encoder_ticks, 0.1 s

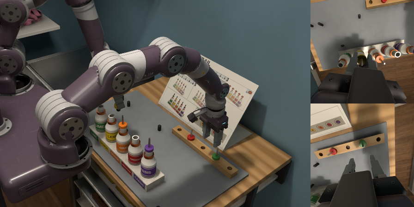R joints 4 60 17 59 0 40 0, 592 -231 991, 7 -1 -100, -7 -100 0, 47. L joints -21 15 34 116 -1 0 2, 388 65 1067, 25 -9 -96, -35 -94 0, 29. Torso joints 879. Base. Camera -188 -831 1806, 53 63 -57, 78 -62 4
2099,2731,2237,2717,2047,2506,2042,47,1812,2219,2431,3364,2032,2050,2068,29,879,0,0,2048

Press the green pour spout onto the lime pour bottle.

2105,2843,2160,2633,2044,2543,2046,47,1812,2183,2442,3387,2022,2058,2078,0,875,0,0,2048
